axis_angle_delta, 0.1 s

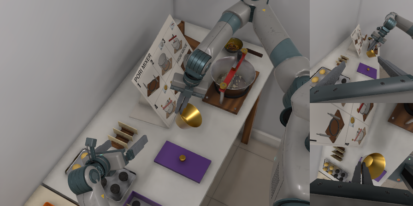R 490 -282 189, 25 14 -96, -97 -3 -25, 5. L 611 -14 333, -14 -84 -52, -92 -9 39, 128. Base. Camera 287 627 1448, 19 -58 -79, -97 -24 -5

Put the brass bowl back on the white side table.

right position: 1.5 6.0 -1.1; rotation: 0.24 0.72 -0.65 12.2; gripper: 0.0
left position: 0.0 0.0 0.0; rotation: -0.54 0.83 -0.13 0.1
base: 0.0 0.0 0.0
